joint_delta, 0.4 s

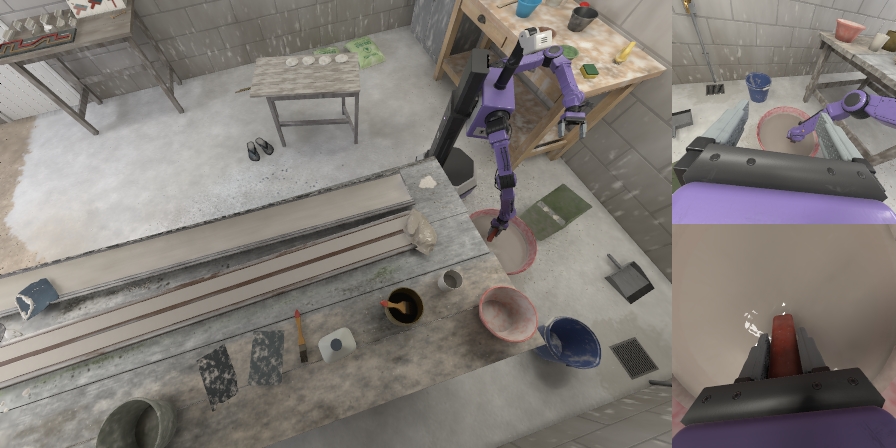R joints 40 57 76 61 45 42 121, 334 -559 255, -2 -36 -93, -100 8 -1, 38. L joints 109 16 81 97 126 18 -29, 454 -217 884, 8 -94 -34, -100 -9 0, 94. Torso joints 477. Base. Camera -490 -1516 2030, -15 41 -90, 97 23 -5

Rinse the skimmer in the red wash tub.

R553507497497537540428463 L501501499501500499501500 B500500500
